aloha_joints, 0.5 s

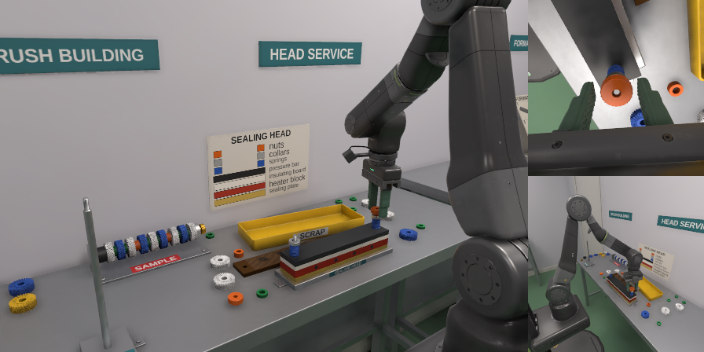R joints 14 29 97 0 54 -85, 458 -167 897, 0 0 -100, 94 -33 0, 44. Torso joints 391. Base. Camera -174 582 1283, 80 -51 -30, -54 -84 0
[0.244, 0.502, 1.694, 0.000, 0.947, -1.480, 0.40, 0.391, 0.000, 0.000, 0.000]

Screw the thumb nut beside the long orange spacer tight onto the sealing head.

[0.245, 0.501, 1.693, 0.001, 0.949, -1.481, 0.20, 0.391, 0.000, 0.000, 0.000]
